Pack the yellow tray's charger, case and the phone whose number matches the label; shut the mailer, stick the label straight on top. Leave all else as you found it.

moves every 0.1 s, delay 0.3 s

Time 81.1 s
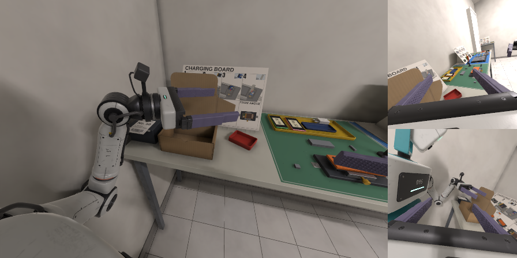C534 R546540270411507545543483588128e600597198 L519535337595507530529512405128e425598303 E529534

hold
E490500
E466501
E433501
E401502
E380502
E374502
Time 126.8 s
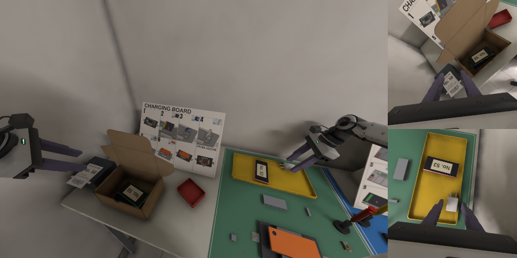C535 R614627353466594510529500596056e627545274 L402585326518584551561531427052e373567229 E482535

R501500500500500500460
R501500500500500500460
R500500500500500500460
hold
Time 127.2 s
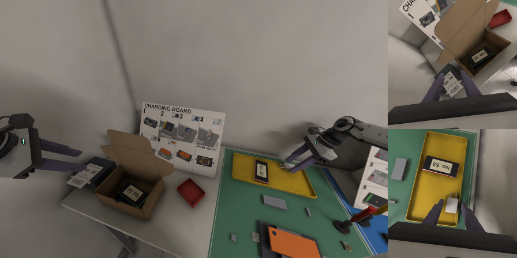C535 R614627353466594511529500596056e627545274 L402585326518584551561531427052e373567229 E482535

hold
hold
R500500500500500500460
R500500500500500500490
R500498500500500500490
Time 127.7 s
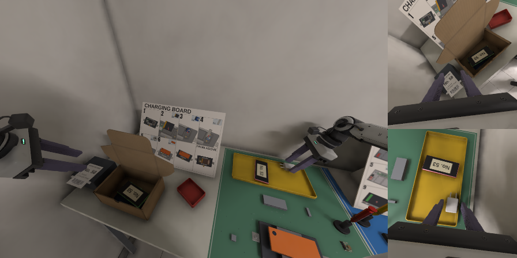C535 R614627353466594510529500596035e627545274 L402585326518584551561531427052e373567229 E482535

R500493500500500500490
R498485499
R491477496500501501500
R481473493
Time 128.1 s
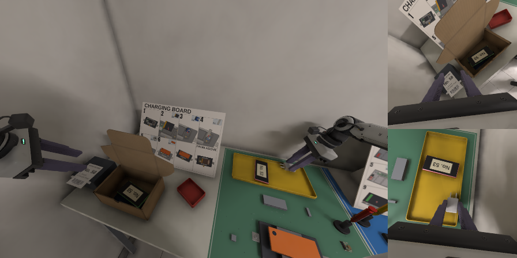C535 R614626353467594511529500596035e627544274 L402585326518584550561531427052e373567229 E482535

R467474488500501500500
R456478485500501500500
R450483483500502501500
R449487482e504497491
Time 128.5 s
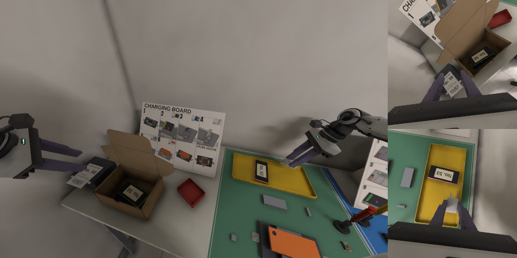C535 R606616350467594511531499595035e629540268 L402585326518584550561531427052e373567229 E482535

R448489481499501501500
R447491481499501501500
R447493481500502501500
R447494482500502501500
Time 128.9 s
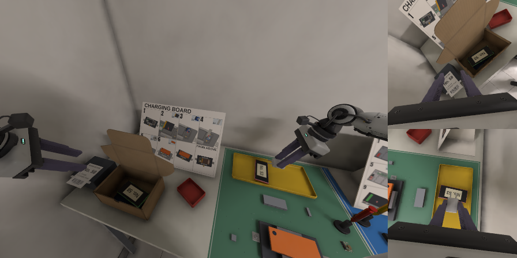C535 R584609342467594512533499594035e631537264 L402585326518585550561531427052e373567230 E482535

R447495482499502501500
R447495483499502501500
R447495483500503500500
R447495483500504500500e489511529
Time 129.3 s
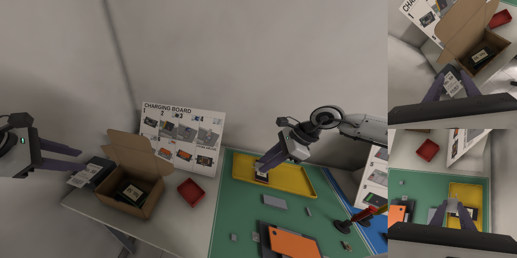C535 R561606335467593513536500593035e630539267 L402585326518584551561531427052e373567230 E482535

R447496483500505501500
R448496482500505501500
R449496479500505501500
R449494478500505501500e467515540
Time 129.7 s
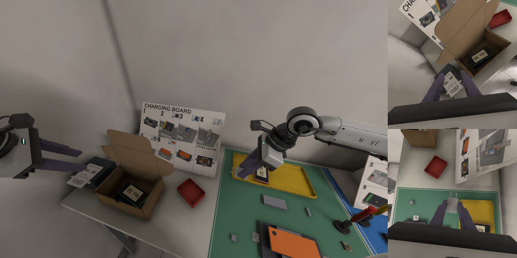C535 R538605327468593515541499591035e624545279 L402586326518584551561531427052e373567229 E482535

R449494478500505501500e460512542
R449494479499505500500e453510543
R448493481499504500500
R447494484500504500500
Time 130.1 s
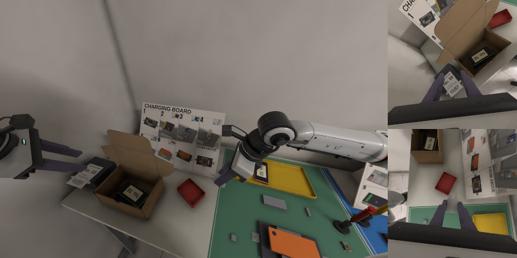C535 R515603318468593518548499588035e610551297 L402585326518585550561531427052e373567229 E482535

R446495488500503501500
R445495492500503501500
R445496497500503500500
R444497501500502500500
